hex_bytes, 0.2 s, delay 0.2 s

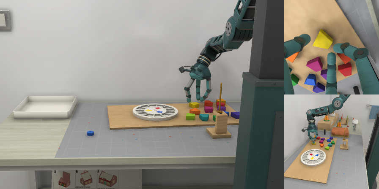R 262 445 1508, 0 100 0, 87 0 48, 37, tips 0 -54 152, 11 7 153, -11 7 153. Base. Camera 497, 0 28 96, 100 -1 0

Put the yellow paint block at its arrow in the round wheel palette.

807808826800800800C14800800800800800800800800800800800800
